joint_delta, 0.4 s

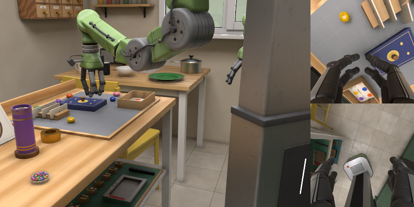R joints 16 -38 65 93 111 160 -152, 368 -272 105, 4 2 -100, -40 -91 -3, 126, tips 18 -74 147, 18 74 147, -18 74 147, -18 -74 147. L joints 21 -7 59 61 123 146 -66, 485 351 93, 1 -1 -100, 97 22 1, 12, tips 18 14 146, 18 -14 147, -18 -14 147, -18 14 147. Torso joints 761. Base. Camera -620 578 377, 88 -38 -29, -40 -92 0

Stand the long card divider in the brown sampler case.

R499500500500499500500500 L590692352423539439677501t500500501i500499500m500500500r500500500 B500500500
